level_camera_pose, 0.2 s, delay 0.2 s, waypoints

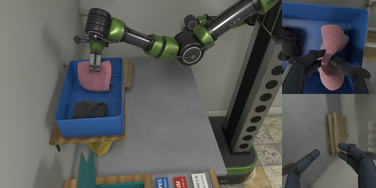R 124 828 1238, -81 57 -13, -58 -82 3, 40, tips 0 -29 146, 12 28 147, -12 28 147. L -202 569 774, -23 97 0, -4 0 100, 5, tips 0 9 141, 12 -13 146, -12 -13 145. Base. Camera 1001, -2 68 73, 100 3 0
R531707559419557487442418503040t500500500i500500500m500500500 L450642444477597500496500600005t500500500i500500500m500500500 B500500500

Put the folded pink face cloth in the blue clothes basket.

R531707560419557487442419503040t500501500 L450650436480598499496500600000t500485493i500516494m500515494 B500501500
